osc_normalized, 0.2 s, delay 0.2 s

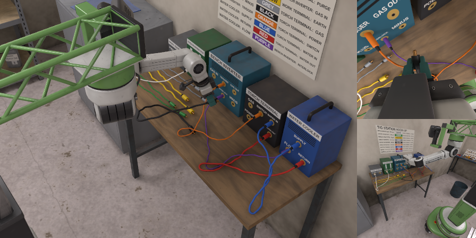R 872 158 944, 32 -15 -94, -42 -91 0, 20. Base. Camera -56 -800 2085, 45 58 -68, 78 -63 -2

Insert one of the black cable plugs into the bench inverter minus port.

[0.147, -0.015, -0.155, -0.002, 0.001, 0.169, 1.00, 0.000, 0.000, 0.000]
